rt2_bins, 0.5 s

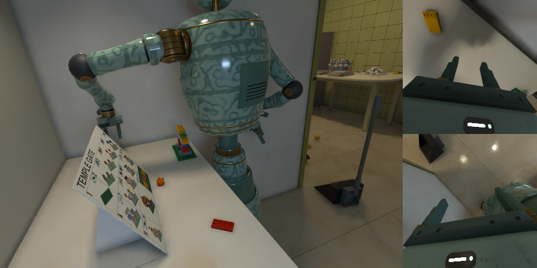R 26 -335 732, -34 -30 -89, -62 78 -3, 110. L 428 416 865, 0 1 -100, 0 -100 -1, 50. Base. Camera -647 671 1240, 73 -57 -37, -64 -77 -8

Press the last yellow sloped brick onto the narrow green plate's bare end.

0 128 128 128 128 128 128 0 164 202 113 127 129 161 138 128 128 128
